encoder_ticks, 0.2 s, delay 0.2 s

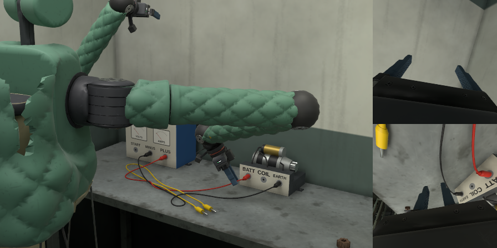R joints 84 64 -110 117 -127 91 -42, 655 -456 94, 11 -50 -86, 98 21 0, 30. L joints 69 7 -36 109 5 -102 37, 847 -18 673, 95 -2 -32, 2 100 0, 110. Torso joints 819. Base. Camera -1236 -913 867, 91 31 -28, 32 -95 0
3007,2777,794,3381,609,3083,1574,30,2836,2129,1641,3293,2106,884,2471,110,819,0,0,2048

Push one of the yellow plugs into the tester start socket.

2966,2712,841,3377,767,3190,1917,30,2836,2129,1640,3294,2105,884,2471,110,820,0,0,2048
